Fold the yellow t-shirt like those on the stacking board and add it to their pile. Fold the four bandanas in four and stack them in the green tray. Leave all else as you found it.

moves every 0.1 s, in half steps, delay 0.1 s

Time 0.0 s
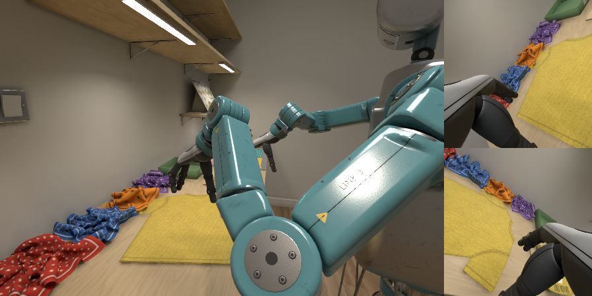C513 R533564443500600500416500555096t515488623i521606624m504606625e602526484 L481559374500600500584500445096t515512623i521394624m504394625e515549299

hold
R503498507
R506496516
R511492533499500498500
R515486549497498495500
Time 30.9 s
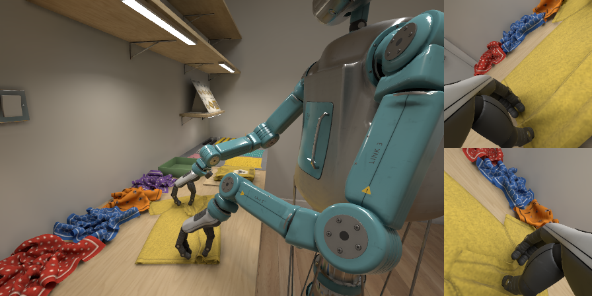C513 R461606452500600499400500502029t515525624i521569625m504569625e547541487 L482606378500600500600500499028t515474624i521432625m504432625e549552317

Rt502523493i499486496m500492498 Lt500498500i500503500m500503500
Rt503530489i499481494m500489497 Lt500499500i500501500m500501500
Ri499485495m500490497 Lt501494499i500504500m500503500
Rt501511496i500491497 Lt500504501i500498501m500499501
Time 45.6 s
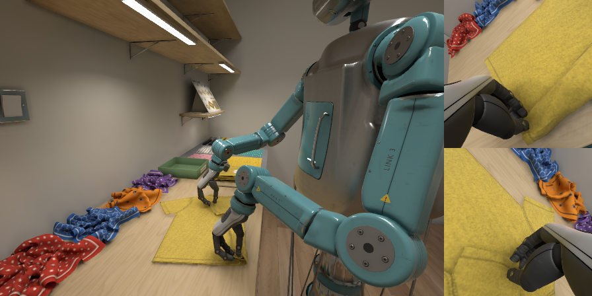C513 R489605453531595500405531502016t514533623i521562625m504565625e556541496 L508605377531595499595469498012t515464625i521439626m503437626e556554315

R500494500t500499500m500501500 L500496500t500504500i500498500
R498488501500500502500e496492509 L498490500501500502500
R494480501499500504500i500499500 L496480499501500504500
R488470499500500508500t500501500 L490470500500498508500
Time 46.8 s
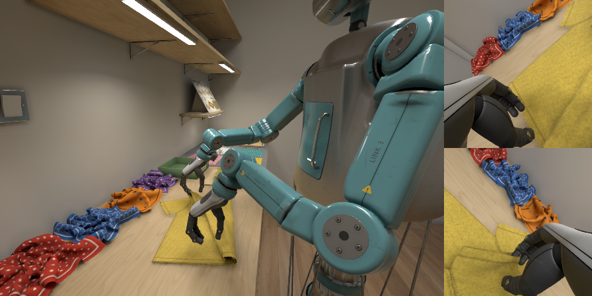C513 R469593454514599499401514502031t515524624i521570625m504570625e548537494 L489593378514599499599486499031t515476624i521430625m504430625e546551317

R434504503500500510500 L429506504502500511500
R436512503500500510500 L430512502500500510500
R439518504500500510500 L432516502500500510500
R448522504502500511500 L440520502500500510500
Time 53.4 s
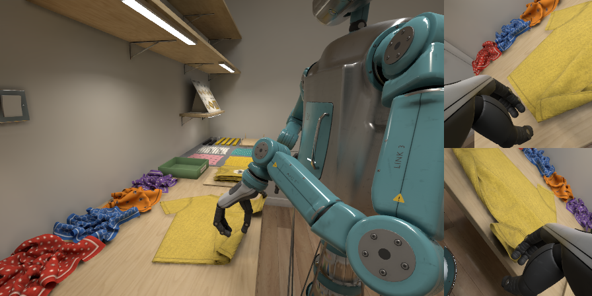C513 R548594453524597499403524502031t515524624i521570625m504570625e591526518 L508585375514599499598486490026t515472624i521433625m504431625e555551307

L480516524502530509500t500492498i500505499m500503499
L482520523504530509500t499506502i500497501m500501501
L485524519504530509500m500501501
L486526515503528507500i500497501
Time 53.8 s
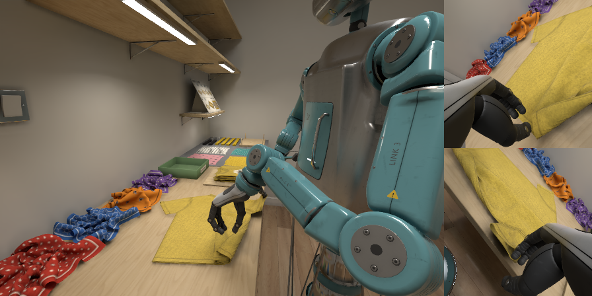C513 R548594453524597499403524502031t515524624i521570625m504570625e591526518 L504589380508600498595492469017t516467623i521437625m504434624e552550306

L489526512503528507500
L491528510504528509500
L492536506503522507500t500501500
L493540504501514504500
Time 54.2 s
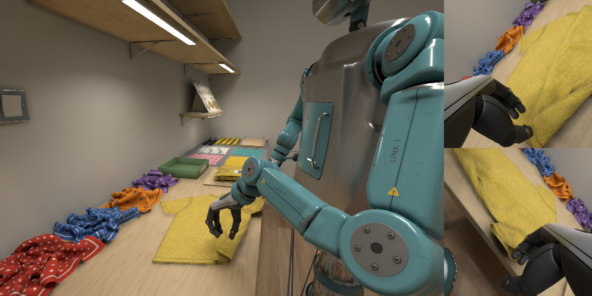C513 R548594453524597499403524502031t515524624i521570625m504570625e591526518 L501594383502600499587498450023t515472625i521434626m504434625e551548304

L495540505501506502500
L497536503502502500500
L500528502
L500518500
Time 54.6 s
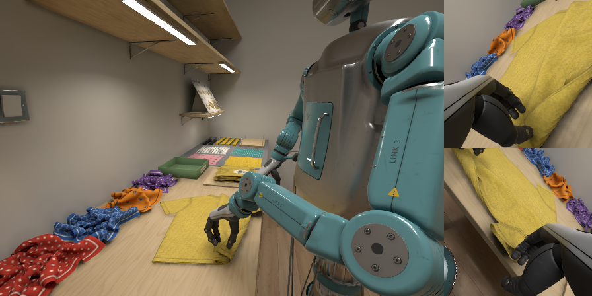C513 R548594453524597499403524502031t515524624i521570625m504570625e591526518 L500602384500600500583500444024t515472625i521434626m504434625e552548304

L500510500
hold
hold
hold
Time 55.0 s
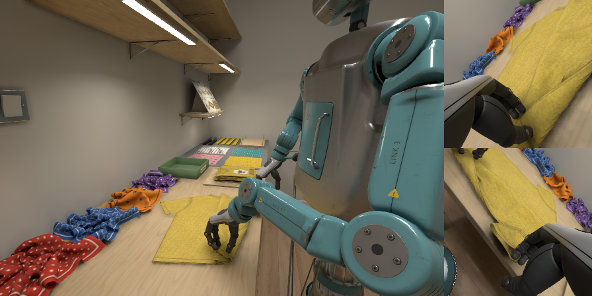C513 R548594453524597499403524502031t515524624i521570625m504570625e591526518 L500605384500600500583500444024t515472625i521434626m504434625e553549305

hold
Lt500498500i500502500m500501500
L500502500t501493498i500504499m500502499
Lt501489497i500507498m500504499
L500502500t501488497i500507498m500504499
hold
Li500503499
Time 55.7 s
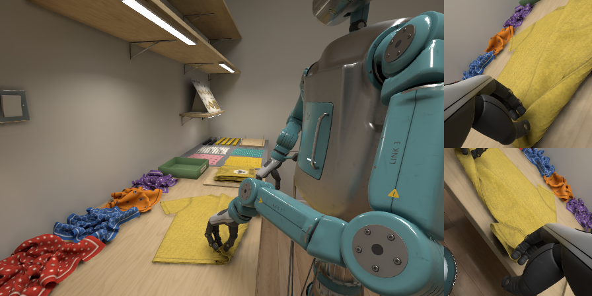C513 R548594453524597499403524502031t515524624i521570625m504570625e591526518 L500605384500600500583500444007t516461622i521441624m504438624e553549305

Li500502500m500502500
Lt500498500i500502500
Lm500502500
Lt500497500i500502500m500502500
Lt500497499i500503499m500502499
Lt500497499m500502499
Lt500496499i499504499m500502500
Lm500502500
hold
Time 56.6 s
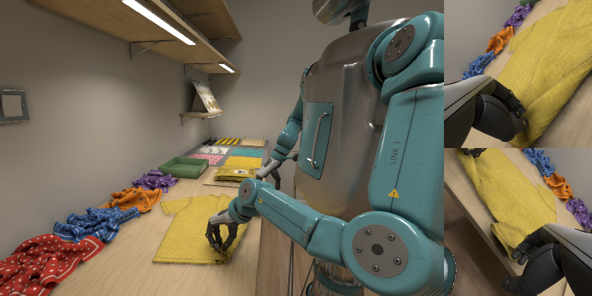C513 R548594453524597499403524502031t515524624i521570625m504570625e591526518 L500605384500600500583500444000t516458622i521444624m504442624e553549305

Li500504499m500502500
L500496498500496500500t501495499i500505499e494496499
L503486497499492498500e496498501
L508476494497484495500m500502499e503504505
L514468493496474491500t500494498i500506498e507508512
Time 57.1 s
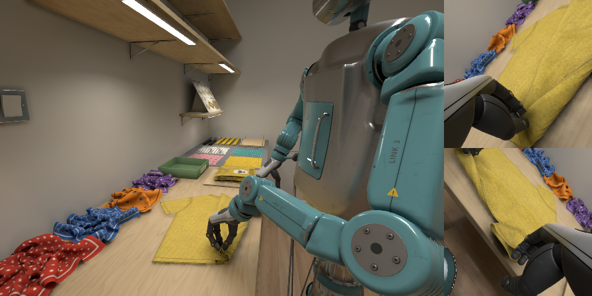C513 R548594453524597499403524502031t515524624i521570625m504570625e591526518 L500603383502600499585498448000t516458623i521444625m504444624e552549305

L521466489494468490500
L529466489495466488500m500502500
L538474488496468489500
L544482488496468489500t500493498
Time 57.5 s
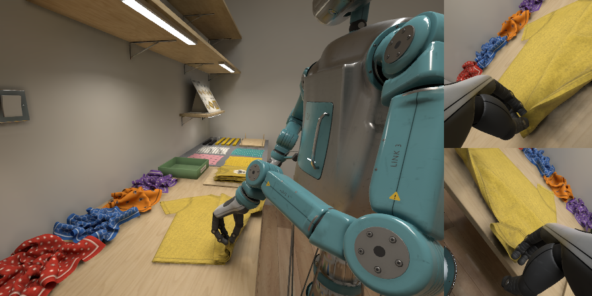C513 R548594453524597499403524502031t515524624i521570625m504570625e591526518 L506597381509600497594490468000t516458623i521444625m504444624e555551307

L548492489496470489500i499506498
L552500490497474487500
L549506493496480489500i499507498m500502499
L536506494497486493500t501493497
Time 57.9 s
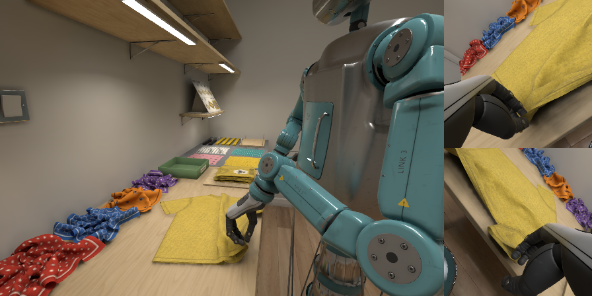C513 R548594453524597499403524502031t515524624i521570625m504570625e591526518 L516595378518598498598482488000t515458623i521444625m504445624e561553310

L523504497499492496500
Lt501492497
hold
L500502500
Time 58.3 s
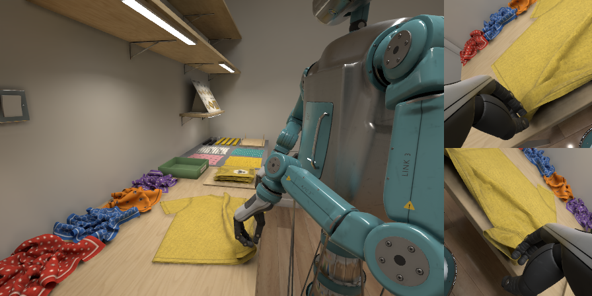C513 R548594453524597499403524502031t515524624i521570625m504570625e591526518 L521596378521598499598479494000t515458623i521445625m504445624e565555311

hold
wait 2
R500512500 L495508497500498500500
R502524500 L489518495500496500500
R502532499 L487524495
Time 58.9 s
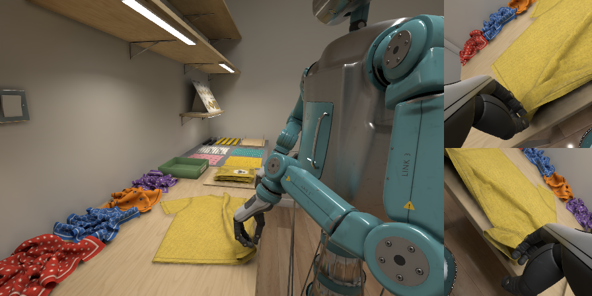C513 R548594453524597499403524502031t515524624i521570625m504570625e592526518 L520597378521598499598479494000t515458623i521445625m504445624e565555311

R502528499 L489522495500498500500
R502518500 L493512496500498500500
hold
L500500500
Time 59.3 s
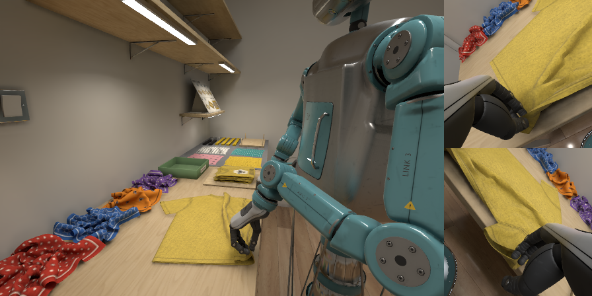C513 R548600453524597499403524502031t515524624i521570625m504570625e593528517 L518601377521598499598479496000t515458623i521445625m504445624e565555310

hold
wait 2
B495500500
B483500500
B469499500
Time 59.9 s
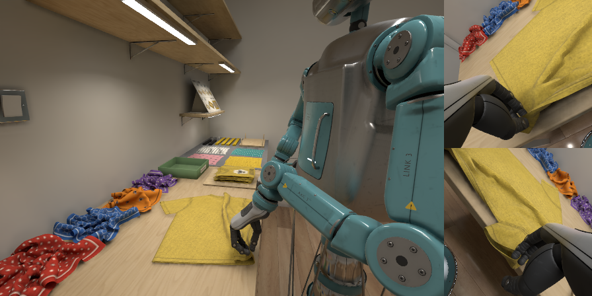C513 R549600452524597499403524502031t515524624i521570625m504570625e593528517 L519601377521598499598479496000t515458623i521445625m504445624e565555310

B460498499
B462498499
B474499500
B490500500
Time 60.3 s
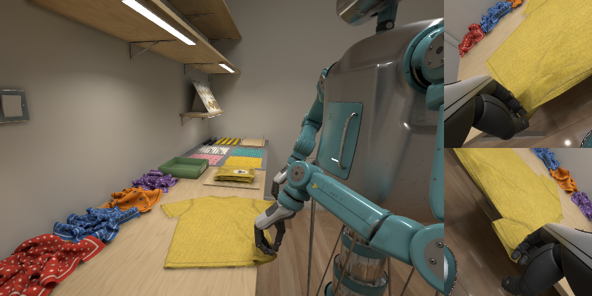C513 R566600452523597499403523502031t515524624i521570625m504570625e609528516 L536601377521598499598479496000t515458623i521445625m504445624e580555310

hold
hold
R500500500
hold
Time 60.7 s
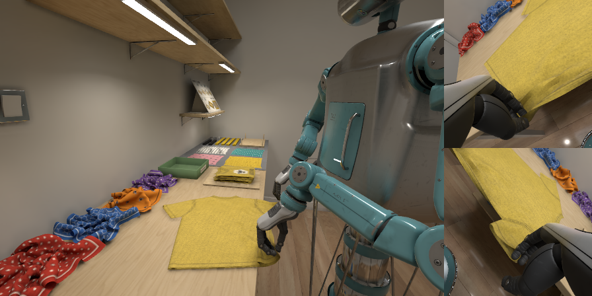C513 R566600452524597499403524502031t515524624i521570625m504570625e611528516 L536601376521598499598479496000t515458623i521445625m504445624e583555310

hold
hold
hold
hold
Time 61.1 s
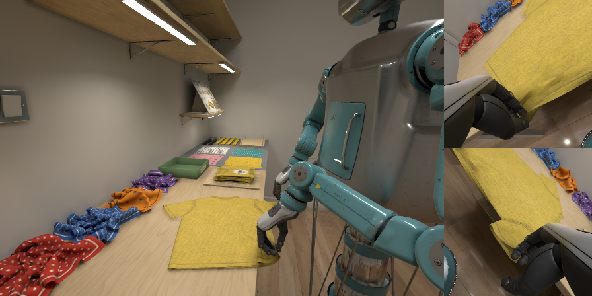C513 R566600452524597499403524502031t515524624i521570625m504570625e611528516 L536601376521598499598479496000t515458623i521445625m504445624e583555310

hold
hold
R496496499
R490490500 L500498500
R478480499 L498496500
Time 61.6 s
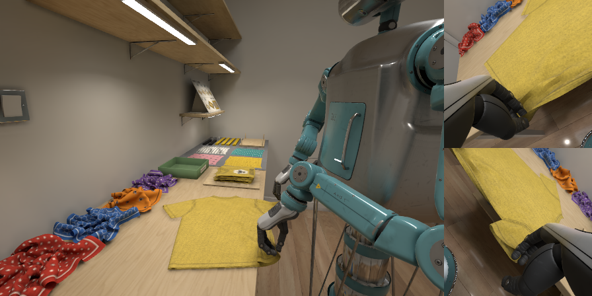C513 R566599452524597499403524502031t515524624i521570625m504570625e611528516 L536601376521598499598479496000t515458623i521445625m504445624e583555310

R469474499 L496494501
R463470499 L494492501500498498500
R457468498500498500500 L494492501
R451468499 L494494501500498498500
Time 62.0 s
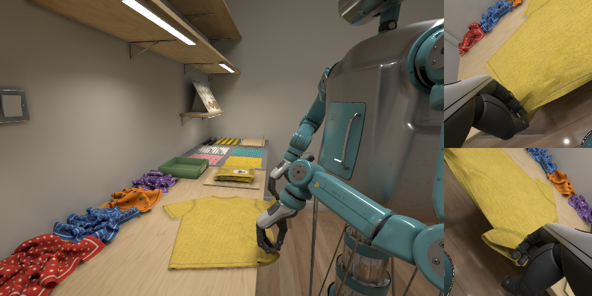C513 R561595452524597499403524502031t515524624i521570625m504570625e607529516 L536600376521598499598478496000t515458623i521445625m504445624e582555310

R447470498 L493496503
R447472498 L492496500
R447476498501498502500 L492498500499498498500
R445478497501498504500 L492498500
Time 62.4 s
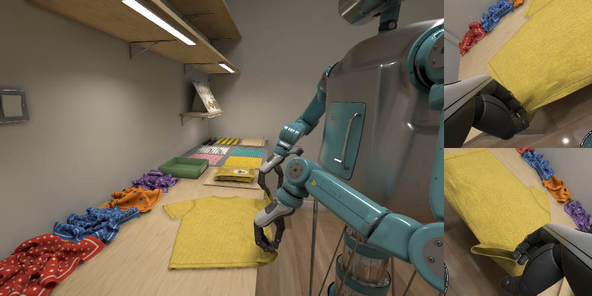C513 R549588451524597500403524501031t515524624i521570625m504570625e601531515 L534598377522597500597478497000t515458623i521445625m504445624e581555311

R445478497501498506500 L492498500
R445482497 L490500500
R445484497499500506500 L490500500500498498500
R443488499499500506500 L488500499
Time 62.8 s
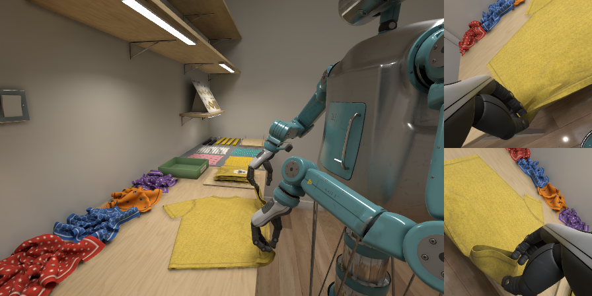C513 R537584451520598500402520500031t515524624i521570625m504570625e594533512 L532598377524597499597476498000t515458623i521445625m504445624e580555312

R443494499500498508500 L488498499
R441500496500498510500 L490500500
R443506497500498510500e476506488 L490502500500498498500
R445510499501500513500e478506489 L490504500
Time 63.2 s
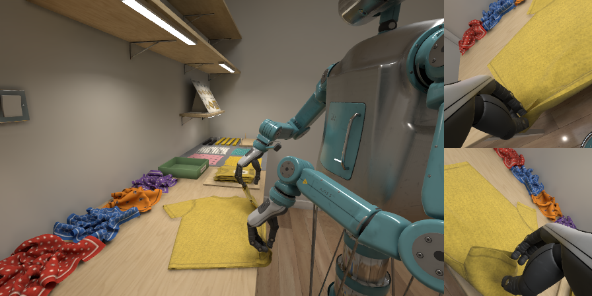C513 R525583450515599500401515499031t515524624i521570625m504570625e588535509 L530598377524597500597476499000t515458623i521445625m504445624e578555313

R445514499501500513500 L490504500500498498500
R447518498499498512500 L490506500500500498500
R447522498499498512500 L490506500500500498500
R449524498499498512500 L488508499499498498500
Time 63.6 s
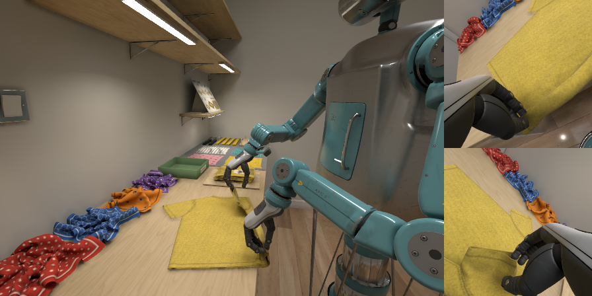C513 R513586450507600500400507498031t515524624i521570625m504570625e584537506 L528599376526597500597474500000t515458623i521445625m504445624e577555314

R451526499501498515500 L488508499499498496500
R455532498500498516500 L488510499
R458538496500500518500 L486512499500498498500
R462542497498500518500 L486514499500498498500
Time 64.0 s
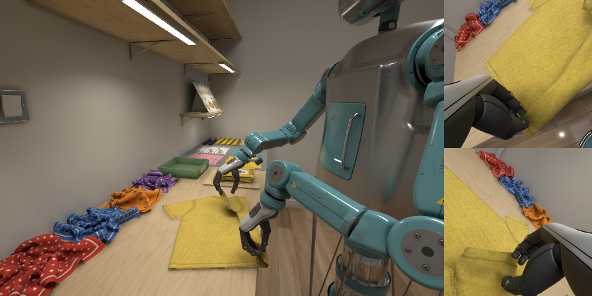C513 R503592449496600500400496497031t515524624i521570625m504570625e582540502 L525601376528596500596472501000t515458623i521445625m504445624e575554315

R467544498498498518500 L486516499501498496500
R476544498498498516500 L488514499
R482538498501498513500 L492512500
R486528499500500508500 L494510501500500498500
